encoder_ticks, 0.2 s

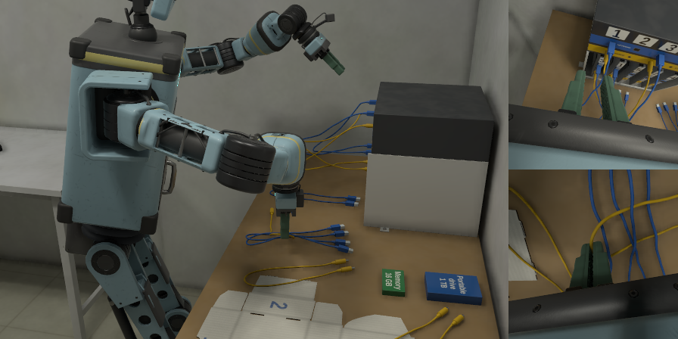R joints 97 47 -108 119 77 -74 -102, 370 -202 912, -1 0 -100, 6 100 0, 3. L joints 89 50 -52 103 64 -80 28, 590 262 1211, 68 -20 -70, -29 -96 0, 22. Torso joints 500. Base. Camera 222 -1498 1632, 5 92 -39, 100 -6 -2
3153,2585,825,3404,2925,1212,885,3,3058,2612,1458,3217,2779,1141,2372,22,500,0,0,2048

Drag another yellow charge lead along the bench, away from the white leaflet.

3213,2594,834,3430,2983,1182,884,0,3059,2612,1459,3218,2779,1141,2372,22,500,0,0,2048
